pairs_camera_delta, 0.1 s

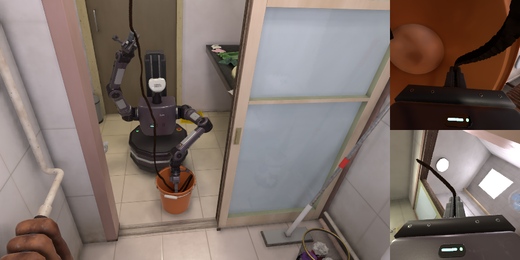R -315 -492 1262, 35 -17 -92, -45 83 -32, 4. L -133 437 1773, 3 100 8, 15 7 -99, 4. Camera 1556, 4 -83 -56

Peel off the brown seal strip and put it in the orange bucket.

R: position x=+0 y=+0 z=+0 rotation rx=-0.1 ry=-0.1 rz=-0.1 grip=-3 | L: position x=+0 y=+5 z=+4 rotation rx=+0.4 ry=+0.8 rz=-0.2 grip=-4
